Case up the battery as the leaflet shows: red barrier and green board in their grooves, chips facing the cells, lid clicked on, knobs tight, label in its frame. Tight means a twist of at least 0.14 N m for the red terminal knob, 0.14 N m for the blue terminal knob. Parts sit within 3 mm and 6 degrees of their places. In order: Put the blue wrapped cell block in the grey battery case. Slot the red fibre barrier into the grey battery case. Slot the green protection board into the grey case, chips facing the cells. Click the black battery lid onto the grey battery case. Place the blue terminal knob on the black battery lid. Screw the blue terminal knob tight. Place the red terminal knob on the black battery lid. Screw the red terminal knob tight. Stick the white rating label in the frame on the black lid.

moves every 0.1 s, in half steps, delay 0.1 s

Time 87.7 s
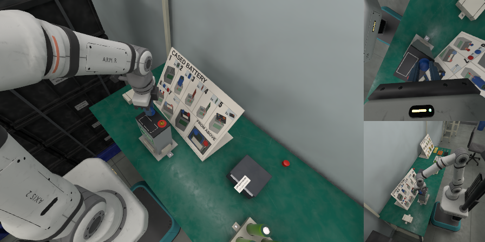C559 R469634343500600500522500598024e442523272

R501506497500600500500
R501506497500600500500
R501506497500600500500
R501506497500594500500
R501506497500560500500
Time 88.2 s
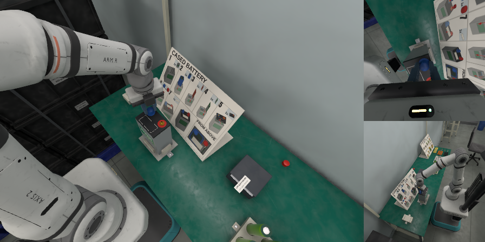C559 R470635343500600500591500541024e442523272

R499506498500524500500
hold
hold
R499506498498502501515
hold
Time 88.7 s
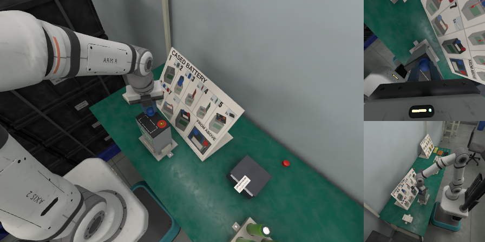C559 R470635343500600500597500524024e442523272

hold
R499504498500502500500
hold
R500498500
R500496500
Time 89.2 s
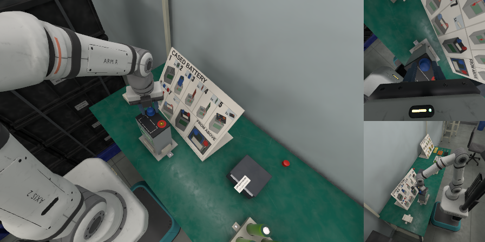C559 R469635343500600500597500523039e442523273

R500476500
R504452500500498500500
R523432494500492500500
R548424489500486500500
R576432483500480500500
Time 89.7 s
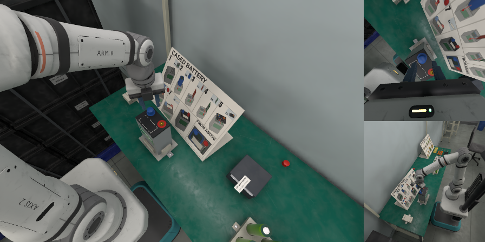C559 R473624342500600500596500527039e440522268

R599448476500474500500
R612464475500468500500
R616476475499464498500
R617484472497460499500
R619488472497458499500
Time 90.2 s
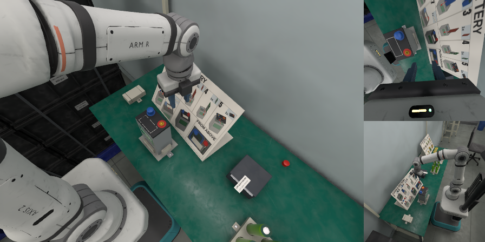C559 R501612336499600501585500553039e444523267

R622492473499456498500
R621494471499452498500
R620498473499450498500
R620500473500448500500
R620504473500448500500
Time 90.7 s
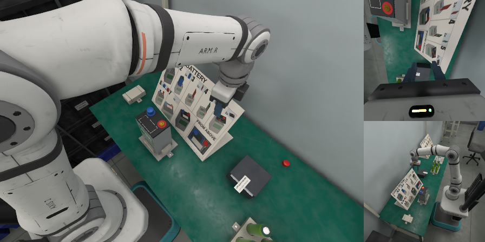C559 R533610328499600500554500584039e460526274

R621506471499448498500
R619510472499446498500
R617516472499446498500
R618524474499446498500
R616532475500448500500
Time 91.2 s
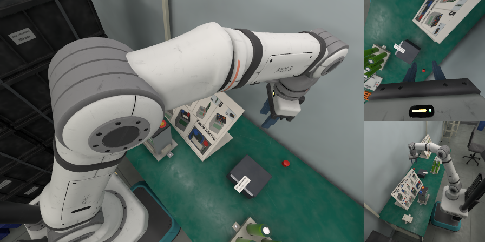C559 R566612321499600500507500600039e482536279

R612542475500450500500
R609552474501450497500
R601562475501452497500
R594574479499456498500
R582588482499458498500
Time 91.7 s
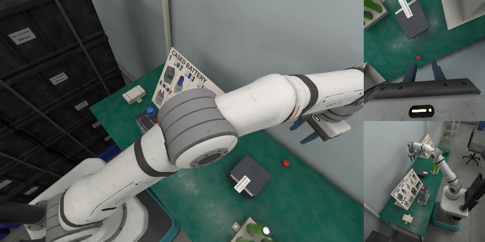C559 R595625314499600500461500592039e506556282

R570600485500460500500
R554608488502464499500
R542614492501468497500
R528612494499474498500
R517606499499480498500
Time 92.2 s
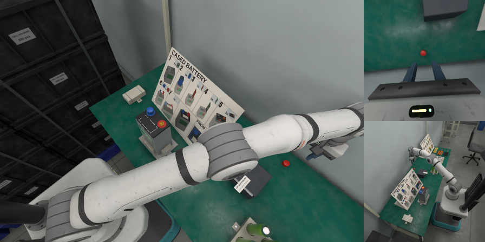C559 R611653310499600500432500573039e523580282

R507586501499486498500
R500558500500492500500
R500528500
hold
hold
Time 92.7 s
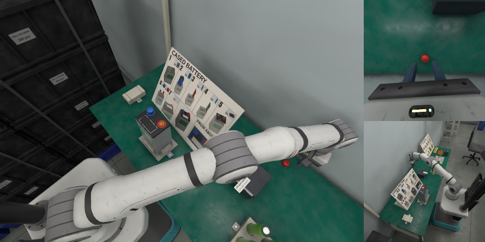C559 R613670310499600500426500567039e527590283

hold
hold
R498518501502504499500
R496534502502510499500
R497540499500508500500
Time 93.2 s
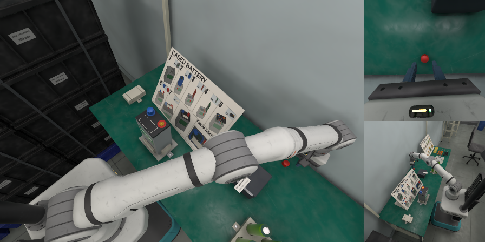C559 R612673310500600500427500569039e527590283

R498536501
R498534501
R500530500
R500518500
hold
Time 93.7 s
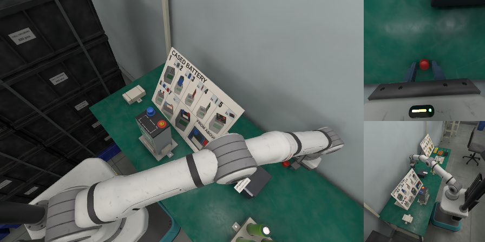C559 R612682310500600500429500570039e528595283

hold
hold
R499500498500500500460
hold
hold
hold
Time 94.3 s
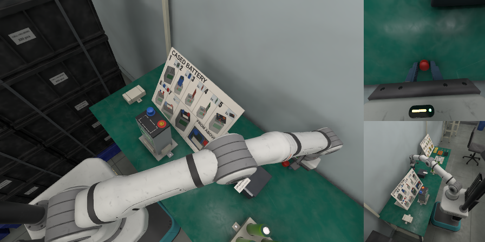C559 R612682310500600500429500570027e528595283

hold
hold
R500494500
R500472500500496500500
R498442501500490500500
R490410502500480500500
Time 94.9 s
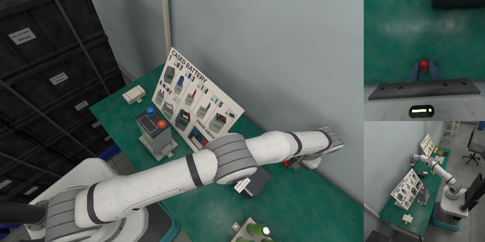C559 R612680310500600500428500570024e527593283

R479390503500466500500
R463382506500454500500
R449384508498446501500
R433392511498440501500
R420400513501434502500
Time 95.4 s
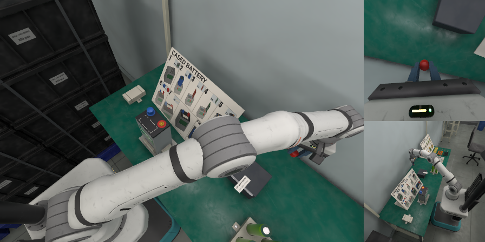C559 R604652311500600500409500541024e518572282

R407412514501428502500
R401426515498424501500
R395440515498422501500
R393448516499420503500
R391458517501420502500
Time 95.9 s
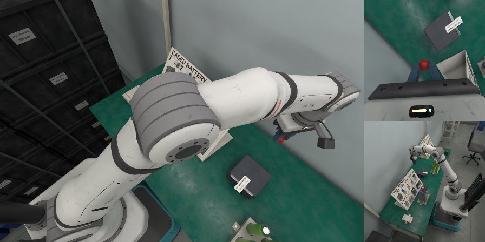C559 R579629315501600500404501473024e496546281

R391466517501422502500
R389470518499422503500
R388474519499420503500
R388480519501420502500
R385482518500422500500
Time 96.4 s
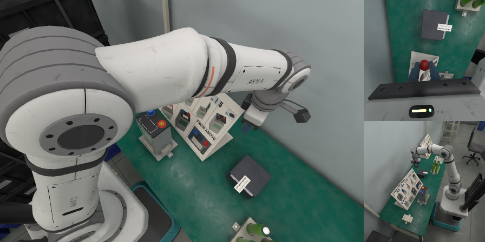C559 R549620320500600500448500415024e473531277

R380484518500422500500
R377486519501424502500
R375490520499426503500
R373494521499430503500
R374500523501436502500
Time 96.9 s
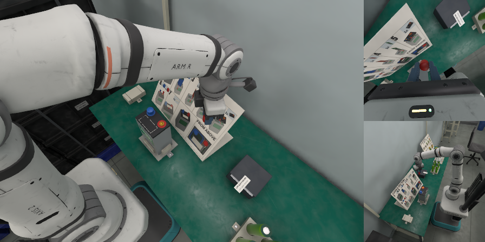C559 R516616325501600500518500402024e450523269

R376510522501442502500
R386530520501452502500
R402548517501462502500
R439554511501474502500
R474550505501486502500
